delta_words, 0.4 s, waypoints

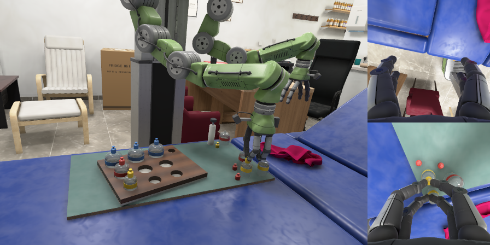R 252 348 688, -1 100 2, -9 -2 100, 3, tips 19 -9 146, 18 10 146, -18 6 145, -18 -4 146. L 546 249 1116, 0 100 0, -84 0 -54, 126, tips 18 74 147, 18 -74 147, -18 -74 147, -18 74 147. Base. Camera 1134, 3 34 94, 100 -7 0

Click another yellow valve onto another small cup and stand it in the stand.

R left 48 up 43 near 15 tipnear 1 close 3t500512495i500481492m500484492r500518490 L up 1 B500500500
